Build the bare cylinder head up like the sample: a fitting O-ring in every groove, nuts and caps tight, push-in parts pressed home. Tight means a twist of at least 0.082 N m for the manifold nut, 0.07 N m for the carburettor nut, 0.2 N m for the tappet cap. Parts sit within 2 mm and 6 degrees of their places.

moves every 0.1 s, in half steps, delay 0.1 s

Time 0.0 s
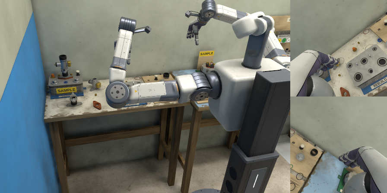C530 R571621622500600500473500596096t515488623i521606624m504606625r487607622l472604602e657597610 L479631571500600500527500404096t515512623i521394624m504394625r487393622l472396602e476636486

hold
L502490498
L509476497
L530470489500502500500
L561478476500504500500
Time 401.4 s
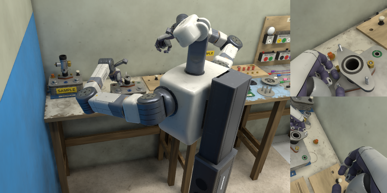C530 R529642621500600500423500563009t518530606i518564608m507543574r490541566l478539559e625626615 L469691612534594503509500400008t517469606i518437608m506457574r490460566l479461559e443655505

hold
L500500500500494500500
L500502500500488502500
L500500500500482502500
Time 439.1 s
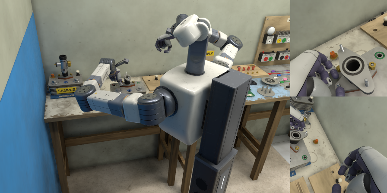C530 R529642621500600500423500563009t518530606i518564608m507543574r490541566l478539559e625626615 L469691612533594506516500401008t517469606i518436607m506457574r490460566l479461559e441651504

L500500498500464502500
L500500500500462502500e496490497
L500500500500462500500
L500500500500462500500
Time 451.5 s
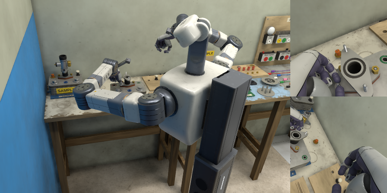C530 R529642621500600500423500563009t518530606i518564608m507543574r490541566l478539559e625626615 L469691612533594509527500404001t517468606i519446608m507457574r490460566l479461560e440649503

L500500500500528500500t500496500i500501500l501500500
L500502502500536500500t500496501l501500500
L500500500500536500500t500500501
L502500500500524500500t501494497i502507496m500500499r500500499l500500499
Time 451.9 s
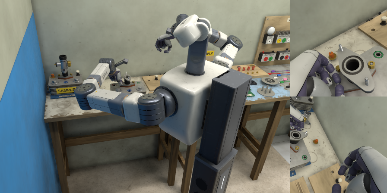C530 R530642621500600500423500563009t518530606i518564608m507543574r490541566l478539559e625626615 L469691612534594502506500400000t518465607i519447608m507457574r490460566l479461559e442650505

L500500500500512500500t502488492i503512491m500500497r500500497l500500497
L500500500t502485490i503516488
Li502515489m500500497r500500497l501500497
L500500500t502484491i503516489m500500497r500500497l501500497
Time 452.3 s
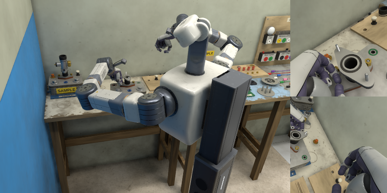C530 R530642621500600500423500563009t518530606i518564608m507543574r490541566l478539559e625626615 L469691612534594500500500400000t518464606i519447608m507457571r490460563l479461557e443651506

Lm500500497
Li503516488m500500497r500500497l500500498
Lt502484490m500500497r500500497l500500498
hold
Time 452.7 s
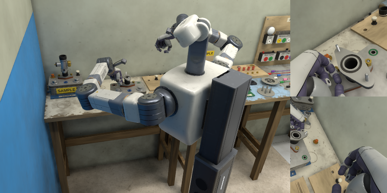C530 R529642621500600500423500563009t518530606i518564608m507543574r490541566l478539559e625626615 L469691612534594500500500400000t518464606i519448608m507457567r491460559l479461554e443651506

Lt501491496i501509495m500500499r500500499
Lt500500501i500501500m500500502r500500502l500500501
Lt500502500i499498500m500500502r500500502
Lt500505500i497494501
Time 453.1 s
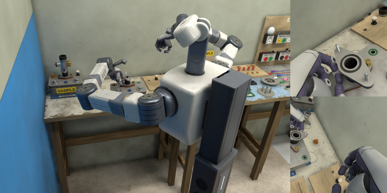C530 R530642621500600500423500563009t518530606i518564608m507543574r490541566l478539559e625626615 L469691612534594500500500400000t517464606i521449608m507457567r491460559l479461553e443651506

Lt500510500i499487500m500500502r500500502l500500502
Lt500509500i498488499m500500504r500500503l500500503
Lt500502500i498493499m500500505r499499503l500500503
Lr499499503l500500504
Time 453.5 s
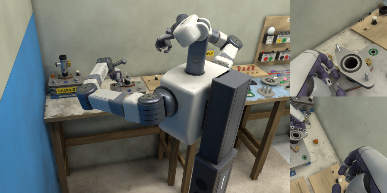C530 R529642621500600500423500563009t518530606i518564608m507543574r490541566l478539559e625626615 L469691612534594500500500400012t518473606i519436608m507457571r491460562l479461556e443651506

Lr500500502l500500502
Lm499500501r500500502l500500502
hold
Lr500500501
L498494500
L496484499
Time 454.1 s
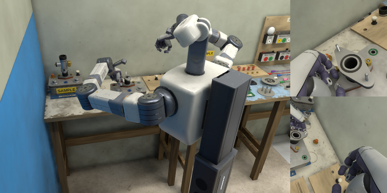C530 R529642621500600500423500563009t518530606i518564608m507543574r490541566l478539559e625626615 L469691612534594500500500400009t518470606i518435608m506457574r490460566l478461559e443651506

L494476499
L494474499
L494480501
L496490501
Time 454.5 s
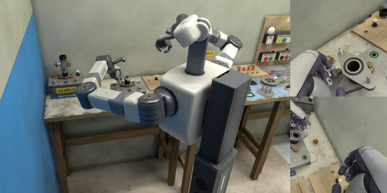C530 R529642621500600500423500563009t518530606i518564608m507543574r490541566l478539559e625626615 L468687612534594500500500400009t518470606i518435608m506457574r490460566l478461559e442649506

hold
hold
L502502500500496500500
L504506499500490500500
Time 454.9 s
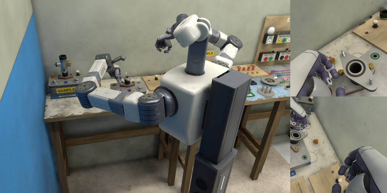C530 R529642621500600500423500563009t518530606i518564608m507543574r490541566l478539559e625626615 L468686612534594500501500400009t518470606i518435608m506457574r490460566l478461559e442648506

L504512499500482500500e492494490
L504516499500478500500
L504516499500476500500
L504516499500476500500
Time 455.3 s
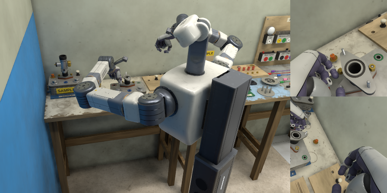C530 R529642621500600500423500563009t518530606i518564608m507543574r490541566l478539559e625626615 L469689612534594504513500401009t518470606i518435608m506457574r490460566l478461559e441648505

L502514500500480500500
L500512500500484500500
L500506500
hold
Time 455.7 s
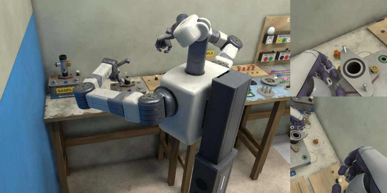C530 R530642621500600500423500563009t518530606i518564608m507543574r490541566l478539559e625626615 L469691612533594509526500403009t518470606i518435608m506457574r490460566l478461559e440648503

hold
R500486500498496500500t499497500i499503500 L500486498
R496474501496492499500 L499470492498498502500
R475482504492486499500 L493454472497496504500
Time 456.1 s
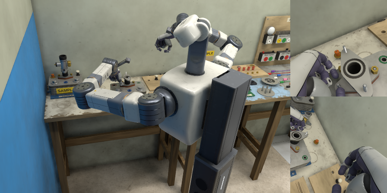C530 R529640621501600499421501562011t517528606i518565608m507543574r490541566l478539559e624626615 L469690612533594509526500404009t518470606i518435608m506457574r490460566l478461559e440648503

R450502508486480498500 L484452451497494504500
R427528512482472497500 L476452425495492505500e462462441
R414546514480466497500 L471456408495492505500
R409556513480464499500 L471456398495490507500
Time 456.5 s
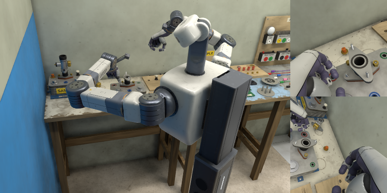C530 R519642622503599490413508548013t517527606i517567608m507543574r490541566l478539559e616626618 L466680601529595508531499405009t518470606i518435608m506457574r490460566l478461559e435642496

R409558513480466501500 L472458394493490507500
R409558513478466500500 L470458391493490507500
R408558515477466502500 L470460391493490507500e476468406
R406558514477466504500e404526506 L470460391495490507500e480470403
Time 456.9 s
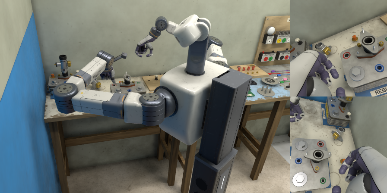C530 R498655625509596474403515520013t517527606i517567608m507543574r490541566l478539559e594632623 L459671576523597507539497408009t518470606i518435608m506457574r490460566l478461559e426634473

R409558513479466506500e443510502 L470460393495492507500e488470403
R413560511479468506500e394530492 L470460393495492507500
R414564514477468506500 L470458391495490507500
R419576508475468506500 L470460391495490507500
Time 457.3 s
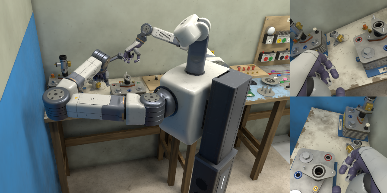C530 R482665627512592463401512498013t517527606i517567608m507543574r490541566l478539559e579634623 L453663557518598506545497411009t518470606i518435608m506457574r490460566l478461559e425630458

R430580508476470508500 L468460393493490507500
R451578502480474509500 L470460393495490507500
R470572497482478509500 L470458391495490507500
R487558496486484508500 L472458392495490507500
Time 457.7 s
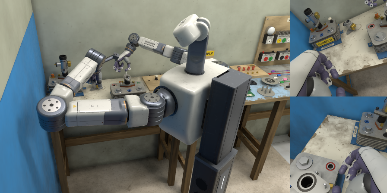C530 R470681627516586451403505476013t517527606i517567608m507543574r490541566l478539559e554643615 L447655536512599504552497414009t518470606i518435608m506457574r490460566l478461559e427627438

R495544495491488507500 L470458393495490507500
R500524498495494503500 L470460393495490507500
L470460393497490508500
L471460396497490508500
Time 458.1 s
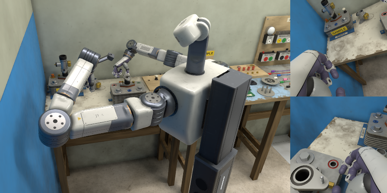C530 R468688626517583447405500469013t517527606i517567608m507543574r490541566l478539559e544646609 L440647514507600502558498419009t518470606i518435608m506457574r490460566l478461559e435626418

L471462398497490508500
L473472408497490506500
L477484421497492506500
L483500444497494504500
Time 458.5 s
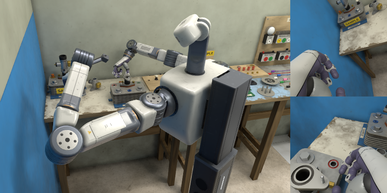C530 R469688626517583447405500469013t517527606i517567608m507543574r490541566l478539559e544646609 L434640492501600501564500423009t518470606i518435608m506457574r490460566l478461559e448629398

L491514468
L496514487498498502500
hold
hold
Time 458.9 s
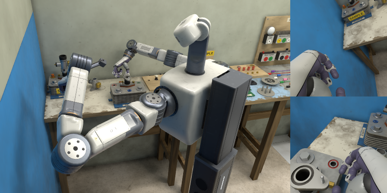C530 R469688626517583447405500469013t517527606i517567608m507543574r490541566l478539559e544646609 L433642487500600500565500424009t518470606i518435608m506457574r490460566l478461559e452630394

hold
hold
R501514494500498500500
R504528490500496500500
R504536487500496500500
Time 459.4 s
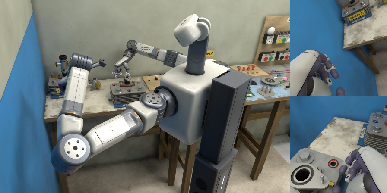C530 R469689625517583447405500469013t517527606i517567608m507543574r490541566l478539559e544647609 L433642487500600500566500424009t518470606i518435608m506457574r490460566l478461559e452630395

R504532487500496500500
R504526489
R503518492
hold
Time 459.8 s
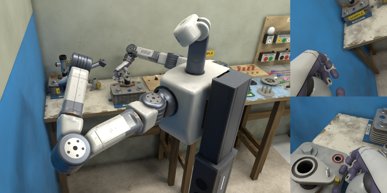C530 R470695623519583448406500466013t517527606i517567608m507543574r490541566l478539559e546651609 L433642488500600500566500424009t518470606i518435608m506457574r490460566l478461559e452630395

hold
hold
Rt501505500i501495500
hold
Ri500495500
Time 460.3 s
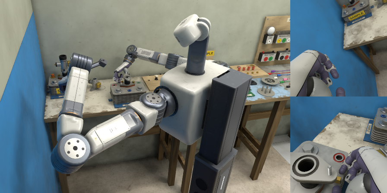C530 R470696623518583448406500466012t517528606i517566608m507543574r490541566l478539559e546651609 L433642488500600500565500424009t518470606i518435608m506457574r490460566l478461559e452630395

Ri500495500
Ri500495500
Rt499501500
Rt499503500i500495500
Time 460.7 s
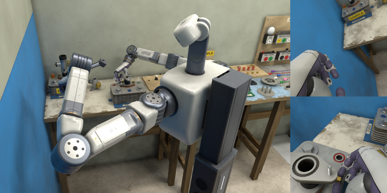C530 R470696622518583448406500466004t518532606i518559608m507543574r490541566l478539559e546652609 L433642487500600500566500424009t518470606i518435608m506457574r490460566l478461559e452630395

Rt499500500i500499500
Rt500502499i501497499m500500498r500500498l501500499
Rt501503498i501497498m500500497r500500497l501500497
Rt501505498i501495498m500500497
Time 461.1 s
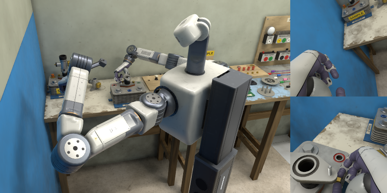C530 R470696622518583448406500466003t518533606i518558608m507543573r490541566l478539559e546652609 L433642487500600500566500424009t518470606i518435608m506457574r490460566l478461559e452630395

Rt500504499m500500497r500500497l501500497
Rm500500497r500500497
Rm500500497l501501498
Rm500500497r500500497l500500498
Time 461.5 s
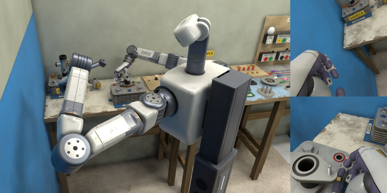C530 R470696623518583448406500466001t518534606i519557608m507543569r490540562l479539555e546652609 L433642487500600500566500424009t518470606i518435608m506457574r490460566l478461559e452630395

hold
R498496502t500504498m500500497r500501497l500500498
R497490506
R496480510t500503498i500496498m500501498r500501498
R496474511t500502499i500498499r500501499l500501500
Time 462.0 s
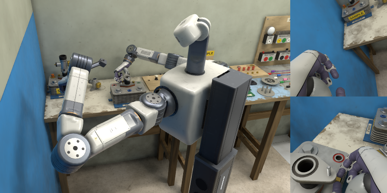C530 R470695623519583448406500466001t518534606i519557608m507543565r490541558l479540552e545650609 L433642488500600500566500424009t518470606i518435608m506457574r490460566l478461559e452630395

R496472511t500501499m500501501r500501501l500501501
R496474510m500500502
R497484508m500500503r500500502l500500502
R499492504
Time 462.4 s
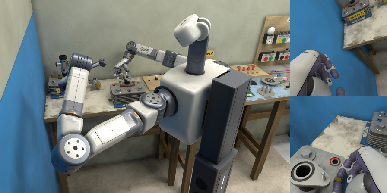C530 R469690625518583448406500466002t518534606i518557608m507544565r490542558l479541553e541646608 L433642488500600500566500424009t518470606i518435608m506457574r490460566l478461559e452630395

hold
hold
hold
R498490502506500501500
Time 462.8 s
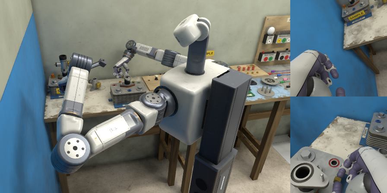C530 R469689626519583448406500466001t518534606i518557608m507544567r490542560l478540554e540645607 L433642488500600500565500424009t518470606i518435608m506457574r490460566l478461559e452630395

R498478502514500502500
R499464504522502504500e559492536
R500456502525502506500e559484536
R489450494531502507500
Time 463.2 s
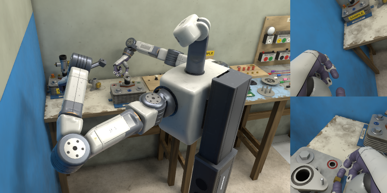C530 R468686626517588455406501467001t518534606i518557608m507544567r490542560l478540554e547645611 L433642488500600500566500424009t518470606i518435608m506457574r490460566l478461559e452630395

R475454481535502508500
R463474465539504509500
R457498454539504511500
R456514450539502511500
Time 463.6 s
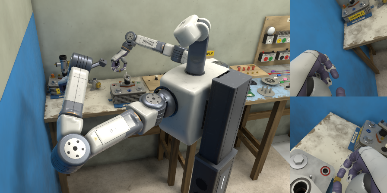C530 R463678623511597480405505470001t518534606i518557608m507544567r490542560l478540554e556641616 L433642488500600500566500424009t518470606i518435608m506457574r490460566l478461559e452631395

R456520450539502511500
R454520447539502509500e494488497
R454520447539504511500
R456520448539504511500
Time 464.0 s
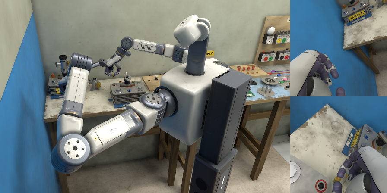C530 R455681615505600504404506472001t518534606i518557608m507544567r490542560l478540554e555640616 L433642488500600499565500424009t518470606i518435608m506457574r490460566l478461559e452631395

R456522448539502511500
R456522450541502511500
R456524452541504511500
R456526450541504511500
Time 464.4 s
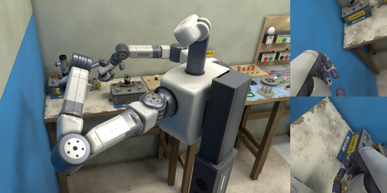C530 R444686604497594534403506476001t518534606i518557608m507544567r490542560l478540554e547638612 L433642488500600499566500424009t518470606i518435608m506457574r490460566l478461559e452631395

R458532452539502511500
R468544462538502513500
R478556472538502513500e464528472
R489566482540502513500e470536473
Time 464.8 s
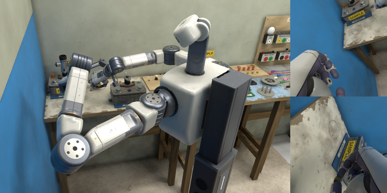C530 R437691597492583556402504479001t518534606i518557608m507544567r490542560l478541554e540641608 L433642487500600500566500424009t518470606i518435608m506457574r490460566l478461559e452631395

R495568491538502513500e480540476
R501566496537502510500e486548477
R500558498531500509500e486544477
R500546498523500508500
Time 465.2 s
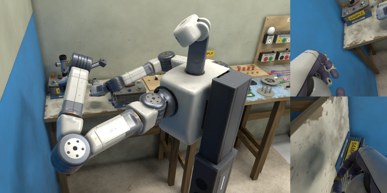C530 R435704595487564575402502481001t518534606i518557608m507544567r490542560l478541554e535649602 L433642488500600499566500424009t518470606i518435608m506457574r490460566l478461559e452630395

R500538498515500505500 L500500500
R502528500
R500518500
R500508500
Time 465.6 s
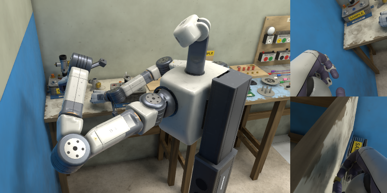C530 R435712595485554583402500482001t518534606i518557608m507544567r490542560l478540554e534655599 L433642488500600500566500424009t518470606i518435608m506457574r490460566l478461559e452631395

hold
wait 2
R500502502
R500506502
R500508500
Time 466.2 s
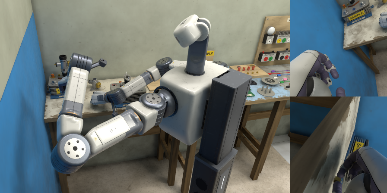C530 R435713595485555582402500482001t518534606i518557608m507544567r490542560l478541554e534656599 L433642488500600500565500424009t518470606i518435608m506457574r490460566l478461559e452631395

R500506498
hold
R500504500
hold
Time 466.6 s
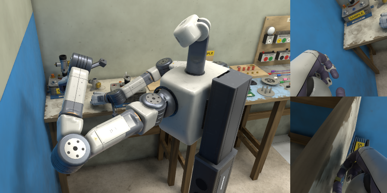C530 R435714595485554582402500482002t518534606i518557608m507544567r490542560l478540554e534656599 L433642488500600500566500424009t518470606i518435608m506457574r490460566l478461559e452631395

hold
hold
Rt500501500i500498499
Rt501500500i500499500
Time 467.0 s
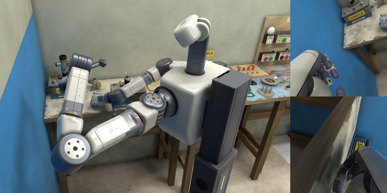C530 R435714595485554582402500482002t518534606i518557608m507544567r490542560l478540554e534656599 L433642487500600500566500424009t518470606i518435608m506457574r490460566l478461559e452631395

Rt500498500i500502500
Rt500495500i499505500
Rt499492501i499509500m500500502r500499502l500500501
Rt499492501i499507500m500499503r500498503l500499503
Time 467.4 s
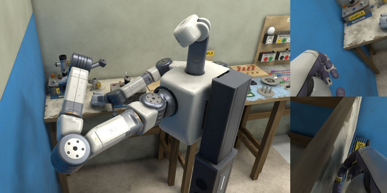C530 R435714595485555582402500482006t518531606i518561608m507544567r490542560l478540554e534657599 L433642488500600500566500424009t518470606i518435608m506457574r490460566l478461559e452631395

Rt499494501m500499505r500499505l500499504
Rt500498500m500500505l501499503
R500492500t500502500r500500502
R500480500t500503500r500500502l501500501
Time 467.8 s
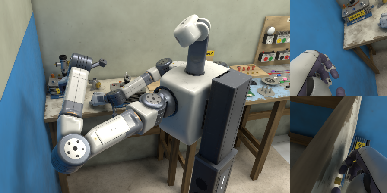C530 R435714595485555582402500482015t517524607i517566608m507544573r490540565l479539558e534657599 L433642488500600500566500424009t518470606i518435608m506457574r490460566l478461559e452631395

R500466500t500503500l500500501
R500458500
R500466500
R500482502
